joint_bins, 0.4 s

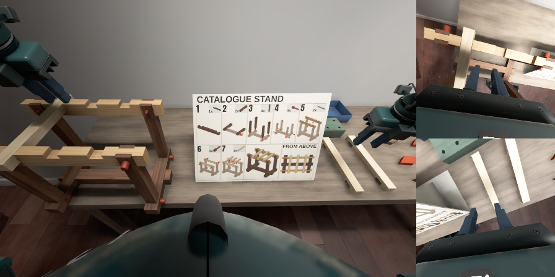R joints 86 81 -91 95 -94 78 26, 443 -476 968, 14 -1 -99, -18 -98 -1, 40. L joints 101 72 -79 110 91 -96 38, 445 350 1127, 26 -1 -97, 0 -100 0, 26. Torso joints 430. Base. Head 0 48. Camera 108 0 1357, 67 0 -74, 0 -100 0

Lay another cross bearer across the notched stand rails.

104 126 125 69 146 87 45 92 128 128 128 128 128 128 128 62 128 128 128 128 128 128
